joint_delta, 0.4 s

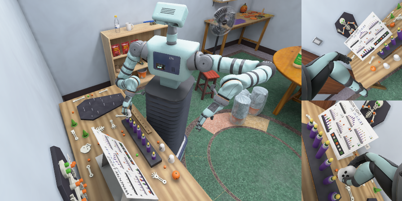R joints 18 27 -36 135 51 -132 100, 363 -139 175, 0 -1 -100, 100 -7 0, 29, tips 13 17 105, 20 59 106, 5 59 104. L joints 24 98 -11 118 115 -68 28, 419 351 371, 0 0 -100, -91 42 0, 81, tips 13 10 103, 18 -89 104, 3 -90 105. Torso joints 330. Base. Camera 994 382 957, -67 -37 -65, -47 88 -2

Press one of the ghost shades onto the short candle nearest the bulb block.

R491514454479438572485485t500503500i500498500m500499500 L499500500499500501499500 B500500500
